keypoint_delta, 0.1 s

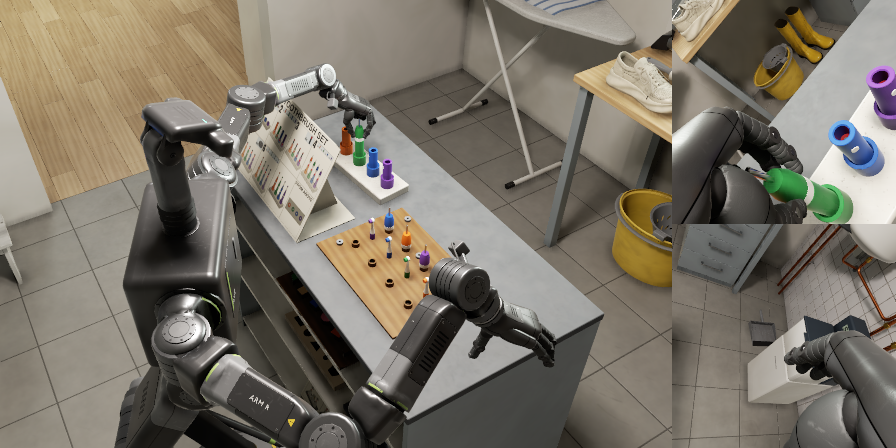R 269 1009 759, 0 100 0, 100 0 4, 96, tips 15 -12 123, 21 106 124, 4 106 125, -13 107 122, -28 104 102. L 35 1259 1754, 2 100 0, -99 2 -16, 17, tips 15 -29 124, 26 -61 125, 7 -62 125, -10 -43 56, -22 -42 51. Base. Camera 1398, -2 68 73, 100 3 0

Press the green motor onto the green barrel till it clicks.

R502500503499499499499500499 L502504499511500502481501497t504466485i494518492m498515493r500501499l500500500 B500500500
